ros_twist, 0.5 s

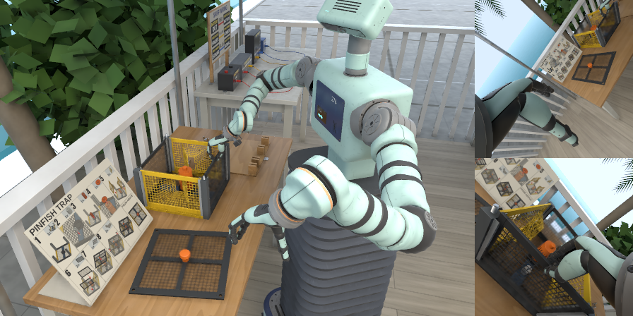R 381 -312 185, 8 -4 -100, 90 -43 8, 0, tips 13 32 104, 20 45 105, 6 44 105. L 433 482 468, 0 0 -100, -71 71 0, 81, tips 13 10 103, 18 -89 104, 3 -90 105. Base. Camera 590 981 972, -19 -83 -52, -97 24 -2

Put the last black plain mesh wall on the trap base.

right_twist: {linear: {x: 0.000, y: 0.000, z: -0.030}, angular: {x: 0.00, y: 0.00, z: 0.00}}
right_gripper: {position: 0.000}
right_thumb: {thumb_x: 0.000, thumb_y: 0.000, thumb_z: 0.000}
right_index: {index_x: 0.000, index_y: 0.000, index_z: 0.000}
right_middle: {middle_x: 0.000, middle_y: 0.000, middle_z: 0.000}
left_twist: {linear: {x: 0.000, y: 0.001, z: 0.000}, angular: {x: 0.00, y: 0.00, z: 0.00}}
left_gripper: {position: 0.081}
left_thumb: {thumb_x: 0.000, thumb_y: 0.000, thumb_z: 0.000}
left_index: {index_x: 0.000, index_y: 0.000, index_z: 0.000}
left_middle: {middle_x: 0.000, middle_y: 0.000, middle_z: 0.000}
cmd_vel: {linear: {x: 0.000, y: 0.000}, angular: {z: 0.000}}
